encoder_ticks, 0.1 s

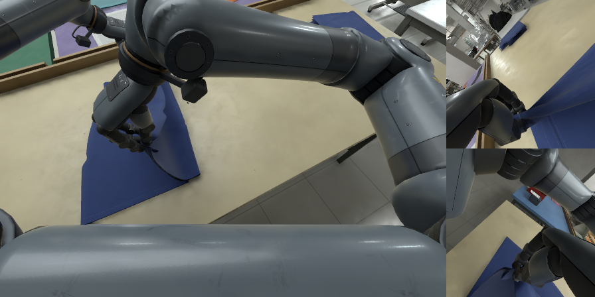R joints 75 29 -53 127 95 -73 -3, 290 151 208, -1 0 -100, -40 92 0, 0, tips 15 40 124, 24 54 125, 6 54 126, -13 48 121. L joints 67 68 -64 80 113 -54 -50, 680 280 94, 13 3 -99, -44 90 -3, 2, tips 17 -43 121, 25 -61 125, 6 -61 124, -13 -55 121. Torso joints 576. Base. Head 0 62. Camera 115 0 511, 47 0 -88, 0 -100 0
2902,2382,1446,3498,3123,1221,2010,0,15,40,124,24,54,125,6,54,126,-13,48,121,2808,2827,1315,2954,3336,1436,1480,2,17,-43,121,25,-61,125,6,-61,124,-13,-55,121,576,0,0,2048,2048,2753

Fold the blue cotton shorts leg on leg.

2909,2335,1395,3480,3067,1251,2034,0,22,76,107,22,33,116,6,42,120,-13,48,121,2789,2844,1323,2966,3341,1442,1450,0,20,-65,110,23,-43,117,6,-52,120,-13,-55,121,576,0,0,2048,2048,2753
